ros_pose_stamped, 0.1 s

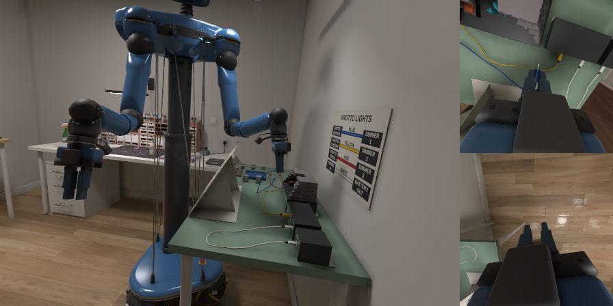R 592 -375 179, 31 -10 -95, -37 -93 -3, 22. L 505 332 197, 6 13 -99, 90 -44 -1, 11. Base. Camera 1210 -215 422, -90 39 -20, 38 92 8
right_pose: {position: {x: 0.5920, y: -0.3749, z: 0.1791}, orientation: {x: 0.968, y: -0.188, z: 0.165, w: 0.019}}
right_gripper: {position: 0.0217}
left_pose: {position: {x: 0.5054, y: 0.3319, z: 0.1970}, orientation: {x: -0.848, y: -0.525, z: -0.060, w: 0.042}}
left_gripper: {position: 0.0107}
base: {forward: 0.0000, left: 0.0000, turn_left: 0.000}

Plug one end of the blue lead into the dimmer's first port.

right_pose: {position: {x: 0.5919, y: -0.3747, z: 0.1791}, orientation: {x: 0.968, y: -0.188, z: 0.164, w: 0.019}}
left_pose: {position: {x: 0.5344, y: 0.3152, z: 0.1592}, orientation: {x: -0.866, y: -0.497, z: -0.049, w: 0.029}}
left_gripper: {position: 0.0000}
base: {forward: 0.0001, left: 0.0001, turn_left: 0.000}
